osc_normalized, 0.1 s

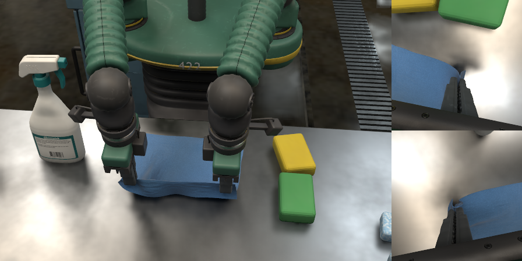R 558 -81 42, -15 0 -99, -99 0 15, 3. L 558 115 40, -15 0 -99, 99 0 -15, 3. Base. Camera 1203 132 786, -73 -9 -68, -11 99 -1

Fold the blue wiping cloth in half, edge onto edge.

[0.030, -0.001, -0.017, 0.000, 0.000, 0.000, 0.92, 0.027, -0.001, -0.017, 0.000, 0.000, 0.000, 0.94, 0.000, 0.000, 0.000]
